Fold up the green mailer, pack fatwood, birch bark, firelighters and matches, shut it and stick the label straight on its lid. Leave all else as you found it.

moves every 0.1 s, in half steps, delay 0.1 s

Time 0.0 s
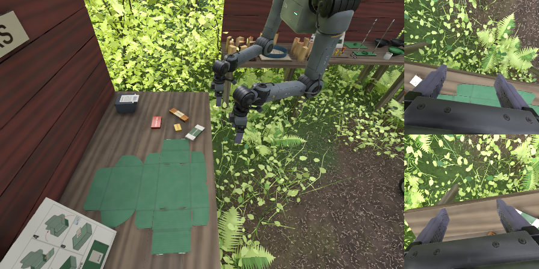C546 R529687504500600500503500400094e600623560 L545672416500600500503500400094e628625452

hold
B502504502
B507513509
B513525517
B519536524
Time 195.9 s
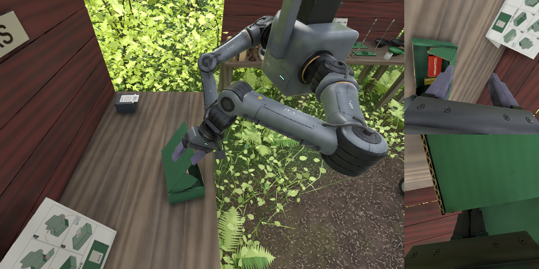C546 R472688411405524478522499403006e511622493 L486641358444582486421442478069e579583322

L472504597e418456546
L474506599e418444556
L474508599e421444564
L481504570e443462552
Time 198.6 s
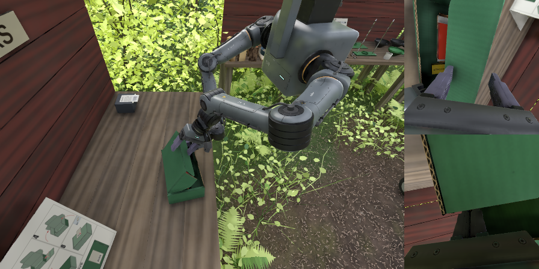C546 R472688411405524478522499403006e511622493 L483669388445582487420443480062e556584336

L523498506
L515500504
hold
L504502501
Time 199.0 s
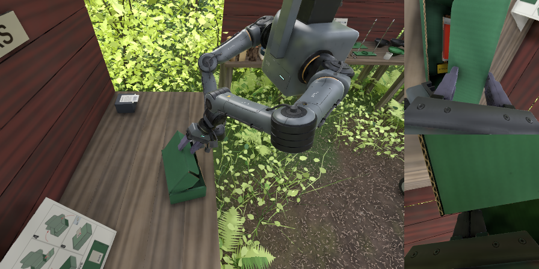C546 R473688411405522477523498403006e511621492 L486668388444582486421442479052e557584336

hold
R500500500500500500500
hold
hold
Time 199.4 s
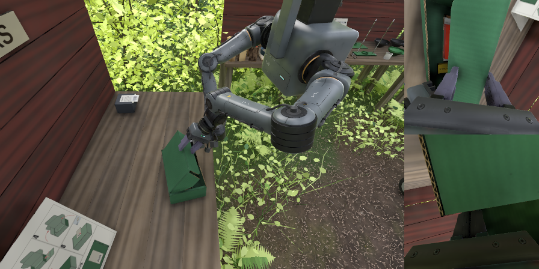C546 R473688411405522476524498403006e511621491 L487668388444582486421442479052e557584336

hold
R500500500500500500500
hold
hold
hold
R500500500500500500512
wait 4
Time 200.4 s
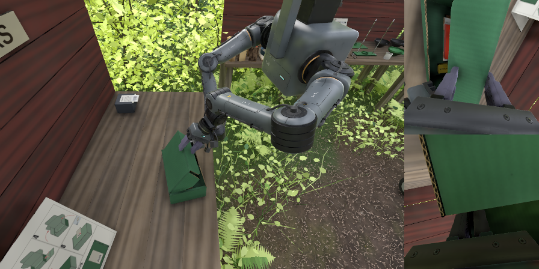C546 R473688411405521476524498403018e511621491 L487668388444582486421442480052e557584336

R517502507504500486500
R542502515508500473506
R555500521511496467500
R559498522512494465508
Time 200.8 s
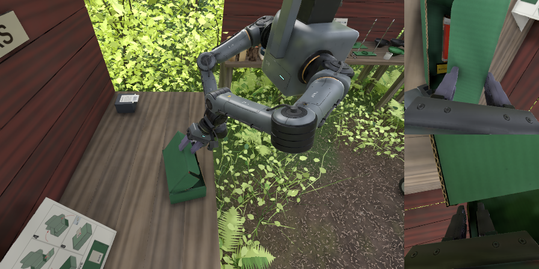C546 R479688413409535477524499403024e509624501 L487668388444582486421443480052e557584336

R541496533508492465500
R515496547503490466512
R493494554501490470500
R485496544498490473500
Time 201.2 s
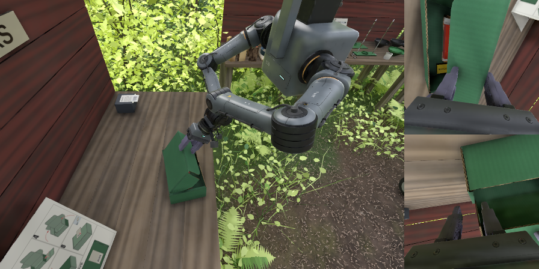C546 R486687421424559474530497405044e517639526 L487668388444582486421443480052e557584336

R481496533498492475521e585582566
R470500524498492477500e585574528
R457504513498492477500e579566488
R456510507500494478514e563552457
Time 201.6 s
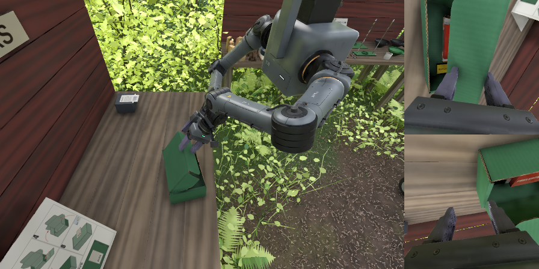C546 R481687428438572468535489407065e535657533 L487668388444582486421442480052e557584336

R459514502499494480500e545534444
R468518495499494482500e526520449
R485520492e507506471
R496520489500500498500e495498493
